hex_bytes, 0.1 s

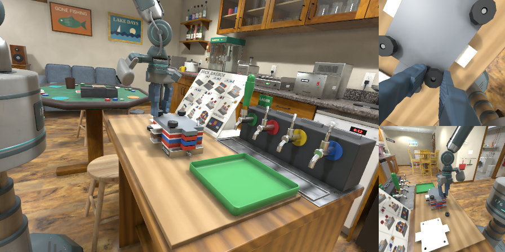R -99 176 672, 0 100 1, -68 0 -73, 28. Camera 295, 3 30 95, 99 -10 0

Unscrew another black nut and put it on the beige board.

81B7FD7EC7FF803622FBB
